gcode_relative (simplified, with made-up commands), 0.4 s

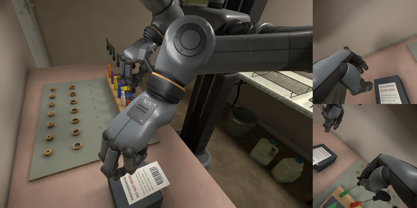R 475 196 1059, 9 2 -100, 98 16 9, 0, tips 17 41 122, 24 54 124, 6 51 124, -14 43 56. L 568 434 1047, 1 0 -100, -92 -40 -1, 34, tips 17 -22 123, 26 -73 125, 6 -72 124, -13 -40 66. Base. Camera 621 606 1315, -40 -69 -60, -90 43 10

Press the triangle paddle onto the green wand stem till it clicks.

T1 G91 G1 X0.0 Y0.4 Z8.3 A0.1 B-0.1 C0.0 S0.0
